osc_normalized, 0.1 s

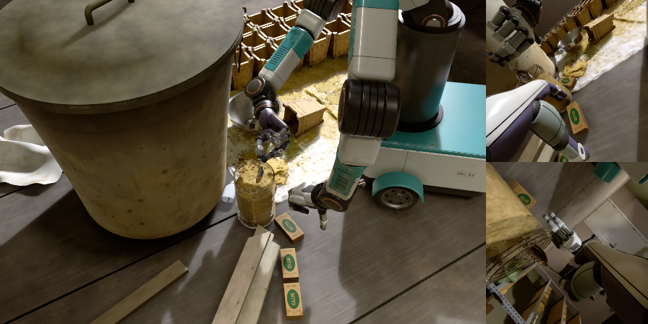R 369 296 259, 24 97 2, -94 24 -23, 0, tips 15 41 121, 23 53 121, 6 55 122, -8 29 64, -17 31 56. L 240 346 118, 0 0 -100, -76 64 0, 93, tips 15 10 122, 24 -103 119, 7 -105 122, -9 -31 78, -18 -32 70. Camera 182 1193 1204, 18 -66 -72, -98 -22 -4

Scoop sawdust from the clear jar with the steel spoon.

[-0.024, -0.013, 0.034, -0.009, -0.084, 0.048, 1.00, 0.000, 0.000, 0.000, 0.000, 0.000, 0.000, 0.000, 0.000, 0.000, 0.000, 0.000, 0.000, 0.000, 0.000, 0.000, 0.000, 0.000, 0.000, 0.000, 0.000, 0.000, -1.00, 0.000, 0.000, 0.000, 0.000, 0.000, 0.000, 0.000, 0.000, 0.000, 0.000, 0.000, 0.000, 0.000, 0.000, 0.000]
